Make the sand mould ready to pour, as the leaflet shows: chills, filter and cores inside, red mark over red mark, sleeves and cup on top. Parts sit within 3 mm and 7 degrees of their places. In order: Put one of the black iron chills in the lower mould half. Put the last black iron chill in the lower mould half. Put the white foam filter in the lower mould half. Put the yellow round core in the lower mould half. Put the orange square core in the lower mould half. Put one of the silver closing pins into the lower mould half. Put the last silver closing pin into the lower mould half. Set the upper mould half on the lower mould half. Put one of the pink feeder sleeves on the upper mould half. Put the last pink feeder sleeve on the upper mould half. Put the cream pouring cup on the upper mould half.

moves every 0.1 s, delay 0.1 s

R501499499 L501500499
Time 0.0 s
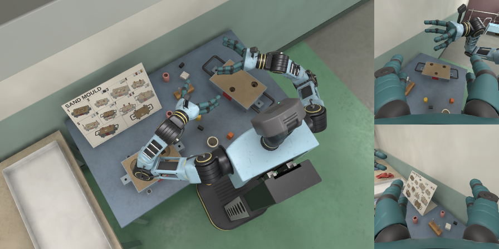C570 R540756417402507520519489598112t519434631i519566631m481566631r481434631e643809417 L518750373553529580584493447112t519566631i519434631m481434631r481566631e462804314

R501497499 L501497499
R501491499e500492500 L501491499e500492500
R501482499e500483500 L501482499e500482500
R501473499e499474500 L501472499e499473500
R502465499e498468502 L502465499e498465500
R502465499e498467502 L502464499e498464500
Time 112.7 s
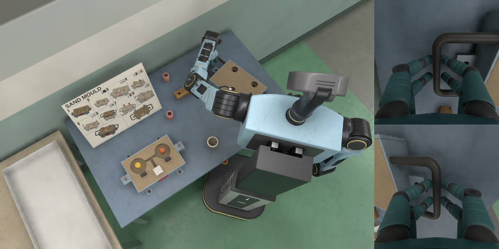C570 R613866408472593525568538437010t519486631i519513631m481512631r481488631e651820321 L534865480500600500574500432007t519511631i519488631m481485631r481516631e515800406

Rt500504500i500495500m500495500r500505500 Lt500499500i500505500m500504500r500496500
Rt500504500i500495500m500495500r500505500 Lt500501500i500501500m500504500r500496500
Rt500504500i500495500m500500499r500500499 Lm500504501r500496501
Rt500501500i500499499m500498499r500501499 Li500499499m500504500r500496500
Rt500510495i500483491m500482491r500518491 Lm500505500r500495500
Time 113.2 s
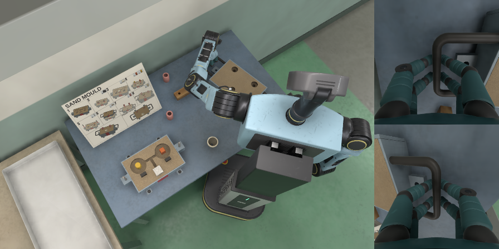C570 R613866408472593525568538437000t519491631i519508632m481509631r481491631e651820321 L534866480500600500574500432004t519511631i519490631m481490631r481510631e515800406

Rt500520488i500469478m500468479r500532479 L501498499t500494498i500508497m500508497r500492497
Rt500526482i500461467m500461468r500539468 Lt500483492i500524488m500523487r500477487
R501497498i500463469m500463469r500537469 Lt500475485i500536475m500535473r500464474
Rt500523485i500465471m500464471r500536471 Lt500474482i500537470m500538468r500462468
Rt500521486m500464470 Lt500476484i500535472m500535471r500463470
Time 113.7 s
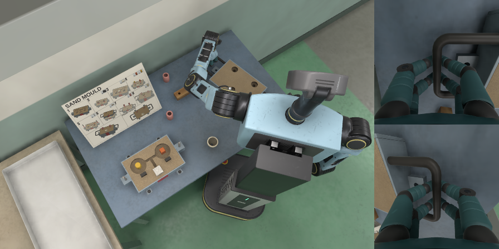C570 R613867408472593525568537437000t519496628i519504629m481504629r481497629e651820321 L534867480500600500574500432000t519506629i519496629m481496629r481505630e516800406

Ri500465471r500535471 Li500533473r500465471
hold
R502494497
R502490497e502496503 L501488498e500492503
R502483497e502488503 L501480498e500484503
R502472498e502479503 L500470499e500475504
R502462497e500473503 L500459498e499469503
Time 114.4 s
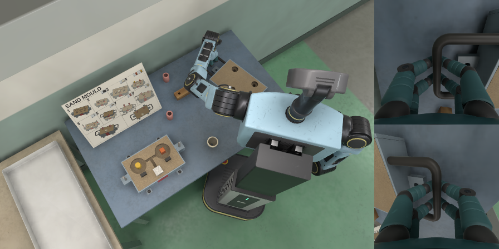C570 R613865408472593525568537437000t519496628i519504629m481504629r481497629e652819321 L535866480500600499574500432000t519505628i519497629m481497629r481505629e515799406

R502451496e499471503 L500454498e499467503
R502453496e499471503 L500450498e498466504
R502456496e499471503 L500453499e500467504
R502462497e499471504 L500457499e501467504
R502463497e499471503 L500460499e502467504
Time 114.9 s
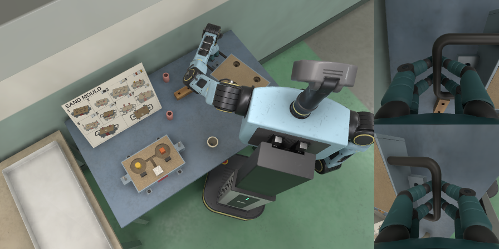C570 R613851408472593525568537437000t519496628i519504629m481504629r481497629e652809321 L535851480500600500574500432000t519505628i519497629m481497629r481505629e514788406

R502467497e500471503 L500465499e503468504
R502473497e500475503 L500471498e503473504
R502482496e500485503 L500480498
Re500493503
hold
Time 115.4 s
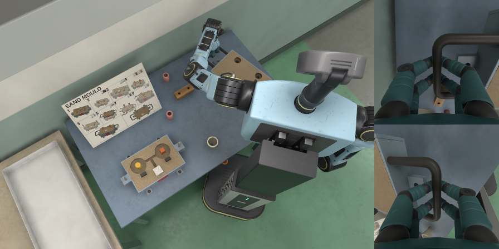C570 R613843408472593525568537437000t519496628i519504629m481504629r481497629e652798321 L535843480500600500574500432000t519505628i519497629m481497629r481505629e514778406

R502492497
hold
hold
hold
R514485496500497500500 L504483489498497497500
R527479497500493499500 L508477479495493494500
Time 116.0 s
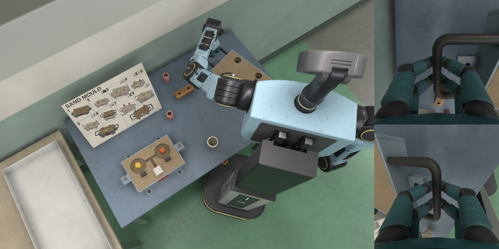C570 R613843408472593525568537437000t519496628i519504629m481504629r481497629e652798320 L535843480500600499574500432000t519505628i519497629m481497629r481505629e515777406

R542473498500490499500 L513472468492489490500
R551472498500487499500 L516471460490487488500
R555474498500486499500e535500514 L518473456489486486500
R555478499499485498500e536498515 L519476454489485485500
R551482500499486498500e534497515 L518481456490486485500
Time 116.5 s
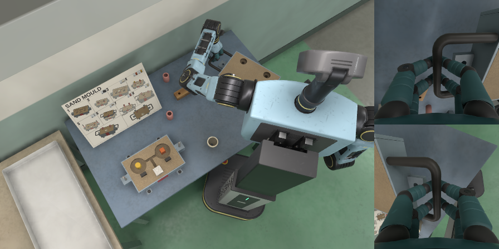C570 R629837408470593520577536447000t519496628i519504629m481504629r481497629e660798322 L541837468514598490581482444000t519505628i519497629m481497629r481505629e510780400

R544485500499487498500e529496514 L516485461492487486500i500533472
R532488500500491499500e520498510 L511488472494491490500
Re512499507
hold
Li500532473
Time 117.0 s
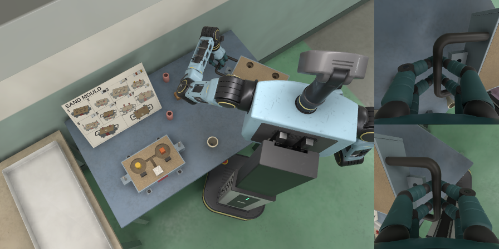C570 R641835409469594515584535458000t519496628i519504629m481504629r481497629e670797326 L547834456530594485584467458000t519505628i519498628m481497629r481505629e507784390

Lt500497499i500508497m500508497r500490496
R503493497 Lt500487493i500522486m500523486r500476485
Lt500477485i500534472m500534472r500463470
Lt500476484i500535471m500535470r500463469 B499502505
Li500534471 B497505513
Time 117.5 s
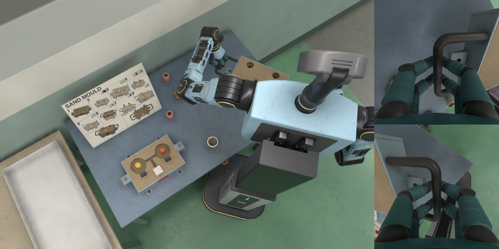C570 R642835409469594515584534458000t519496628i519504629m481504629r481497629e671797326 L546834456530594484584466458000t519506629i519498629m481497629r481506630e507784390

B494509523
L495492498 B491513533
B488517543
B485520551
B483522559
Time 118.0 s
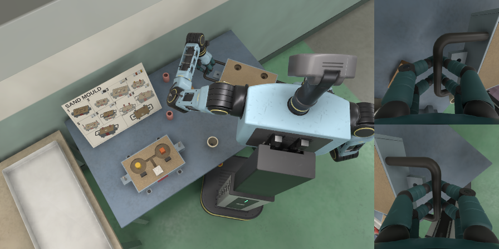C570 R626835412467594511588534468000t519496628i519504629m481504629r481497629e665797331 L527834447532594487588466468000t519506629i519498629m481497629r481506630e496784380

B482525566
B480527572
B478529577
B476530582
B476532585
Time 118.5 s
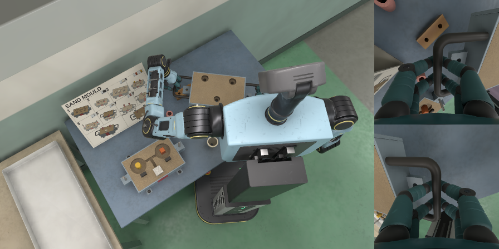C570 R590835410466594503593534491000t519496628i519503629m481504629r481497629e649797341 L485835420534594496594466491000t519506629i519498629m481497629r481506630e473784348

B475532586
B475532586
B475532586
B476532584
B477530580
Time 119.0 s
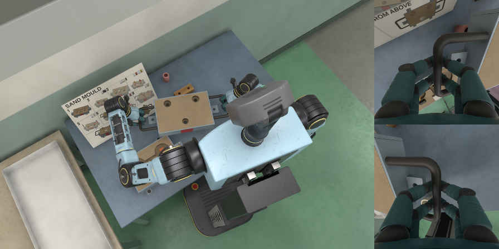C570 R548835395467594492592534519000t519496628i519503629m481504629r481497629e625797347 L444835373534594506592466520000t519506629i519498629m481497629r481505630e455784301

B479528576
B480526571
B482525565
B484522557
B487519549
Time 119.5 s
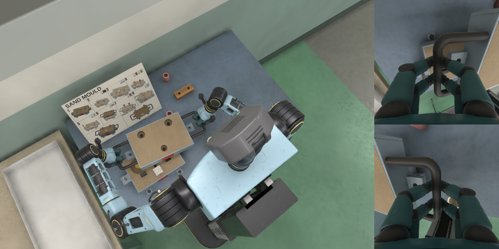C570 R518835374470594484584534542000t519496628i519503629m481504629r481497629e604797347 L423834326531594515584466542000t519506629i519498629m481497629r481505630e452784258

B489515540
B492512531
B494508521
B497504511
hold
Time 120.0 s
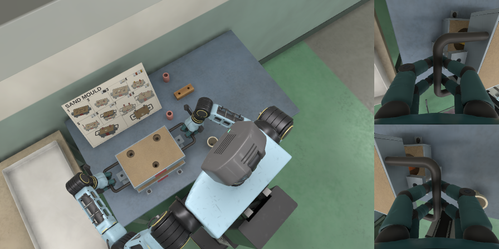C570 R506835361472594481578534552000t519496628i519503629m481504629r481497629e593797345 L418835303529594518578466552000t519505629i519498629m481497629r481505630e455784237

hold
hold
hold
hold
hold
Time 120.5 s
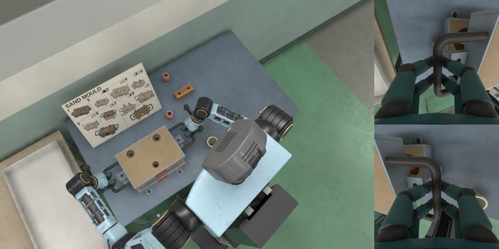C570 R506835362472594480578534552000t519496628i519503629m481504629r481497629e593797345 L418835303529594518578466552000t519506629i519498629m481497629r481505630e455784236

hold
hold
hold
R505500499 L502499500
R506506497501501500500 L502506500501501500500
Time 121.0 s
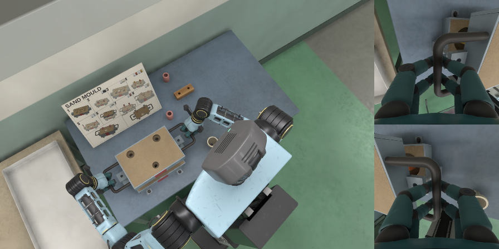C570 R506835362472594480578534552000t519496628i519503629m481504629r481497629e593797345 L418835303529594518578466552000t519506629i519498629m481497629r481505630e455784236

R506508497 L502509499
R505506498t500522486 L501507499
R503504499 L501504499
R503504500 L501503499
R503504500 L501502499
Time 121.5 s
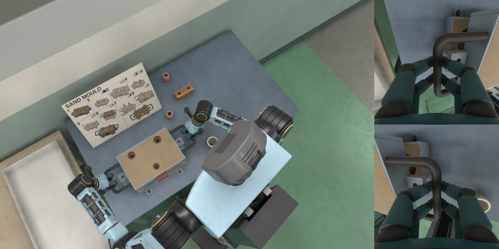C570 R506840361472594481579534551000t519496628i519504629m481504629r481497629e594797343 L418840303530594518579465551000t519505629i519498629m481497629r481505630e455785237

R504503500t500497502i500499500m500498500r500501500 L502502499
R504500500t500507496i500483490m500482490r500517490
Rt500518489i500469477m500468477r500531477
Rt500523484i500462468m500461467r500537469
Rm500462468 L501493498
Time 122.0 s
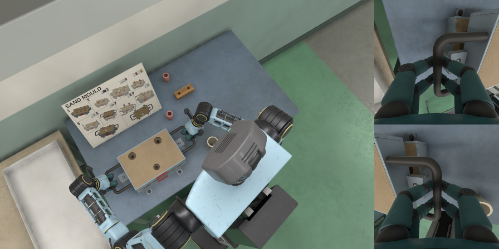C570 R507843361472594481579534551000t519495628i519505630m481506631r481497630e594797343 L418843303530594519579465551000t519505629i519498629m481497629r481505630e456785237

Rt500521486i500464469
Rr500535470
R503494501 L501493499
R503501501 L501500499
R503509501 L501508498
R503516500 L501516498
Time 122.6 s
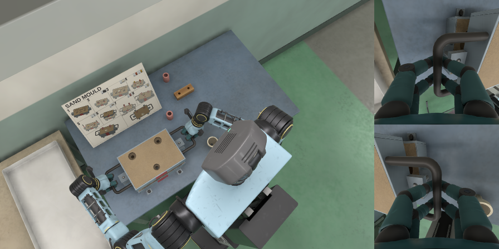C570 R506844361472594481579534551000t519496628i519504630m481505630r481497630e594797343 L418844303529594519579465551000t519505629i519498629m481497629r481505630e456785238

R503519500 L501519498
R503518500 L502517498
R504515501 L502514498
R504511501 L502511498500500501500
R504509501 L501508498
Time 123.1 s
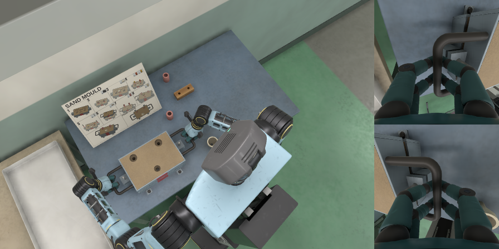C570 R506853361472594481579534551000t519496628i519504630m481505630r481497630e593797342 L418853303530594519579465551000t519505629i519498629m481497629r481505630e457786240

R504504500 L501504499
Lm500534471
R503502501i500465470 L501502499r500463469
hold
hold
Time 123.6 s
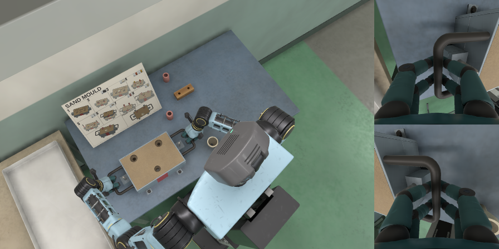C570 R507855361472594481579534551000t519496628i519503629m481505630r481497630e593797342 L418855303529594519579465551000t519505629i519498629m481498629r481505630e457786242

hold
R502494501 L500494500500500500500
hold
L501494500
L501495499
hold
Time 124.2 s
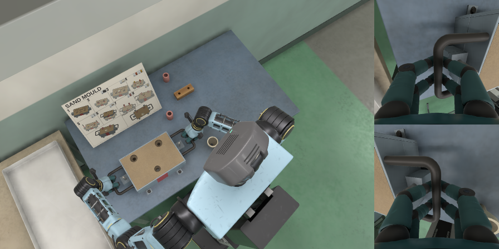C570 R507855361472594481579534551000t519495628i519503630m481505630r481496630e593797342 L418855303529594519579466551000t518506629i519498629m481498629r481506631e457787242

R503494500 L501493499
hold
hold
hold
hold
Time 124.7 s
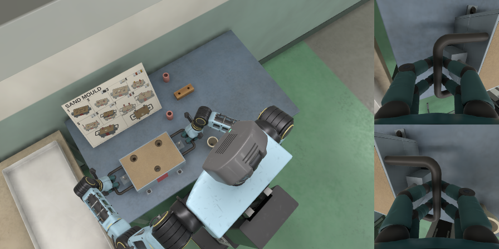C570 R507855361472594481579534551000t519496628i519503630m481505630r481496630e593797341 L418855303529594519579465551000t518506629i519498629m481498629r481506630e457787241

R503493500 L502492499
hold
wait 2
R503501500t500512493i500477484m500476483r500523484 L503500499t500485492i500521485m500522485r500475483
R503505500t500499501i500498498m500497498r500502498 L503504498t500499500i500502499m500502499r500496498
R503507500t500486503i500513501m500512501r500487501 L503507497500500500500t500512502i500486502m500486502r500511501
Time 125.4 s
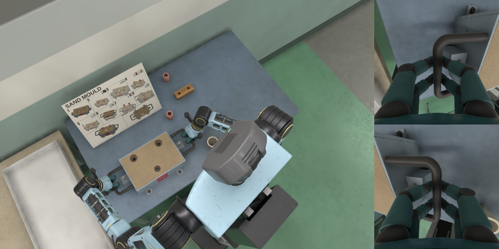C570 R506855361472594481579534551000t519495628i519504630m481505630r481496630e593797341 L418855303529594519579465551000t518506629i519497629m481497629r481506631e457787241

R502507500t500476503i500524501m500523501r500476501 Lt500523502i500475502m500475502r500522501
Rt500480502r500478501
R500503501m500514500 Li500485500
hold
Lm500497500
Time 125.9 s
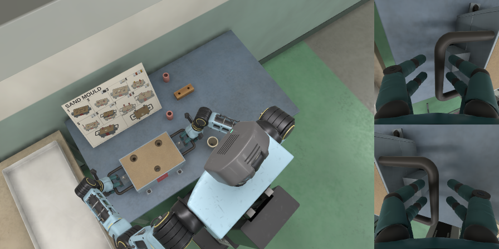C570 R507857361472594481579534551039t519472631i519527631m481527631r481473631e592797341 L418857303529594519579465551040t519528631i519473631m481473631r481527632e457787242

Rt500499500 L502499499r500502499
Ri500501500
hold
hold
hold
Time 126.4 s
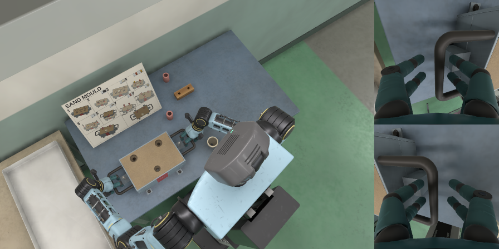C570 R507857361472594482579534551041t519471631i519529631m481529631r481471631e593797341 L418857303529594519579465551042t519529631i519471631m481471631r481529631e457787242

R501498499 L501498500
R501498499
hold
hold
hold
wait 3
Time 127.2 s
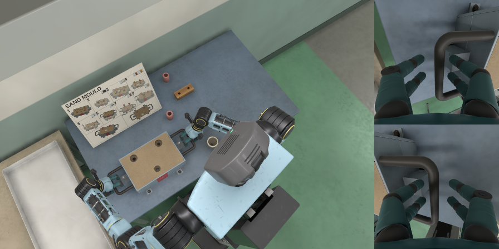C570 R507856361472594482579534551042t519471631i519529631m481529631r481471631e593797341 L418857303529594519579465551042t519529631i519471631m481471631r481529631e457787242

R501499499
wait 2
R504490501 L496483497
R507480504 L491467494500500501500
R509471507502500501500 L490459494504498506500
R510469509505500502500 L492460497508497512500
R507474513509500503500 L496464501512496517500
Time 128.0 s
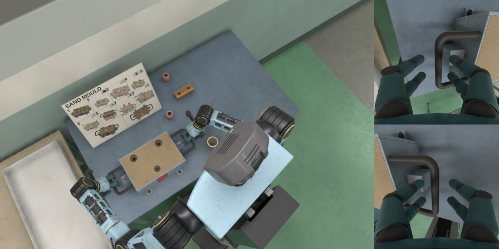C570 R508851362471594482579534552042t519471631i519529631m481529631r481471631e594797342 L416848302526594520579467551042t519529631i519471631m481471631r481529631e456786239

R505482516512499504500 L498466504515495519500
R501489519515499505500 L499467507516495520500
R500493520516499505500 L499469508516495520500
R499495520516499506500 L499469509516495520500
R499496520516499506500 L499470509516494521500
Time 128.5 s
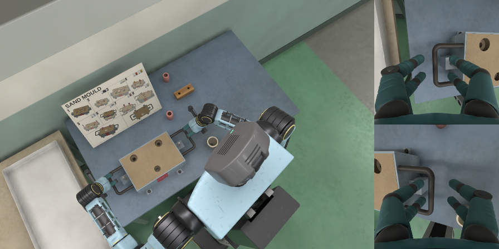C570 R509845369466594498577529558042t519471631i519529631m481529631r481471631e599795342 L414836304500592539583478551042t518529631i519471631m481471631r481529631e463786226

R499496520517499506500 L500470509516494521500
R499497519517499506500e510497501 L500471508516494521500
R498497519517499506500e510497500 L500471508516494521500
R498498519517499506500e509497500 L501472509516495521500
R498498520517500506500 L501472509515495521500
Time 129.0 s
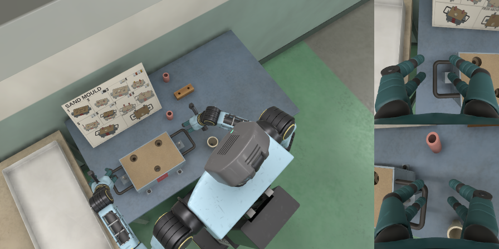C570 R508843377459589517574522564042t519471631i519529631m481529631r481471631e603794342 L412824308473579555584491554042t519529631i519471631m481471631r481529631e474787219

R499499518516500505500 L501474509515495520500
R500499513512500504500 L501480506511496515500
R500499507 L501488503507497509500
hold
L500498500
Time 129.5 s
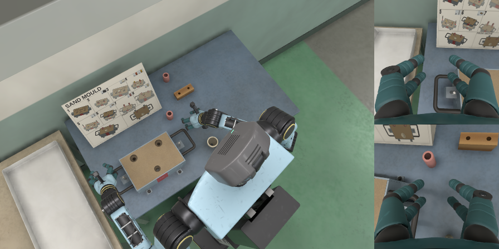C570 R507843383454583532572515567042t519471631i519529631m481529631r481471631e605794341 L412816311455563564582500558042t519529631i519471631m481471631r481529631e485789217

hold
hold
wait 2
B500498503
B499492512
B498482525
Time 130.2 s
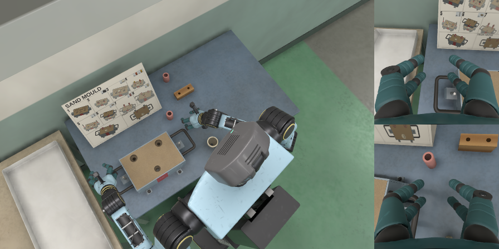C570 R507843383453583532572514568042t519471631i519529631m481529631r481471631e605794341 L412816310454562564581500559042t519529631i519471631m481471631r481529631e486789217

B497473539
B496464552
B496457562
B496451570
B497448576
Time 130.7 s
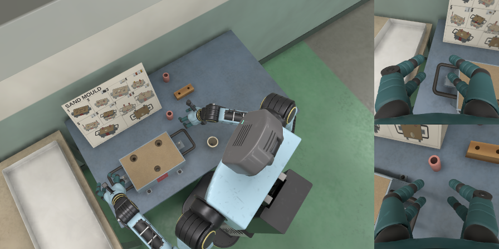C570 R503843386449582524560515579042t519471631i519529631m481529631r481471631e607793359 L422816298444562555570500571042t519529631i519471631m481471631r481529631e507790218

B497445580
B497445580
B496446578
B496450573
B496455566
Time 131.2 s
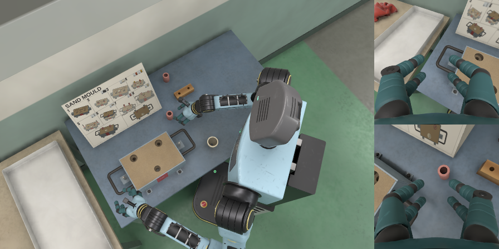C570 R495843389444583508535515592042t519471631i519529631m481529631r481471631e602794391 L441816282431562537548500588042t519529631i519471631m481471631r481529631e545789229

B497461557
B497469546
B498477533
B498487518
hold
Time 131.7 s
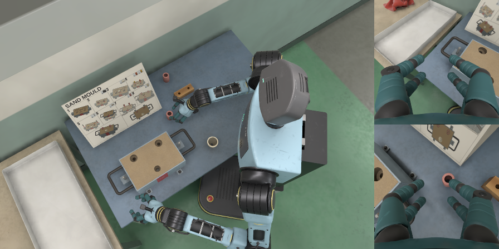C570 R490843390444583499519515597042t519471631i519529631m481529631r481471631e594794412 L455816276426562525532500595042t519529631i519471631m481471631r481529631e569789241

hold
hold
hold
hold
hold
